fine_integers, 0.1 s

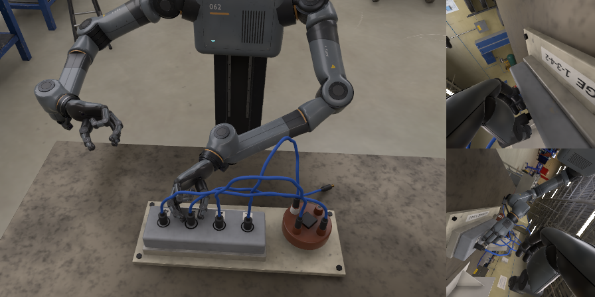R 572 -300 228, 89 43 -17, -42 90 10, 38, tips 17 20 124, 26 74 125, 6 74 125, -13 40 67. L 678 -63 104, 93 21 -31, -22 98 2, 29, tips 17 -25 123, 26 -69 124, 6 -71 125, -13 -40 66. Base. Camera 1186 76 856, -70 -8 -71, -11 99 0
57192,-29966,22794,-3086,17279,4046,3753,1654,1967,12376,2596,7366,12494,560,7374,12463,-1312,4045,6668,67849,-6281,10390,-1900,18804,1704,2889,1678,-2464,12322,2558,-6937,12413,560,-7070,12466,-1315,-4045,6561,0,0,0

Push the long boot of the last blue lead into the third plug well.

57170,-29991,22786,-3087,17279,4045,3791,1664,1977,12378,2607,7430,12487,560,7369,12466,-1342,3994,6618,67863,-6295,10571,-1897,18808,1698,2943,1689,-2346,12407,2594,-6963,12413,560,-7027,12485,-1320,-4050,6609,-10,0,-1
